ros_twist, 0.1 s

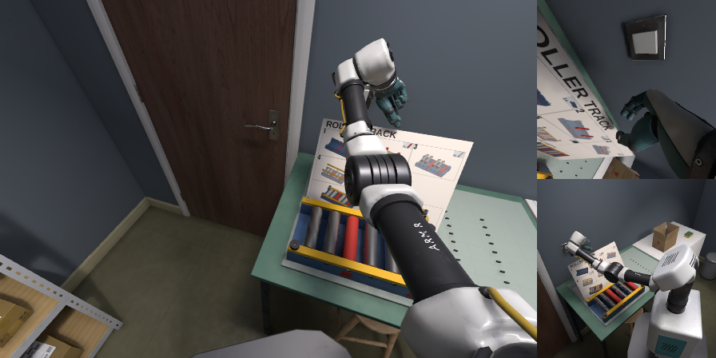R 583 -515 296, -47 -47 -74, 84 -50 -22, 29, tips 15 25 124, 23 69 126, 6 69 125, -10 40 66, -22 39 59. Base. Camera 73 -21 653, 69 -14 -71, -20 -98 0

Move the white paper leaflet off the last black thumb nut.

twist: {linear: {x: -0.035, y: 0.027, z: -0.080}, angular: {x: 0.00, y: 0.00, z: 0.00}}
gripper: {position: 0.030}
thumb: {thumb_x: 0.000, thumb_y: 0.000, thumb_z: 0.000}
index: {index_x: 0.000, index_y: 0.000, index_z: 0.000}
middle: {middle_x: 0.000, middle_y: 0.000, middle_z: 0.000}
ring: {ring_x: 0.000, ring_y: 0.000, ring_z: 0.000}
little: {little_x: 0.000, little_y: 0.000, little_z: 0.000}
cmd_vel: {linear: {x: 0.000, y: 0.000}, angular: {z: 0.00}}
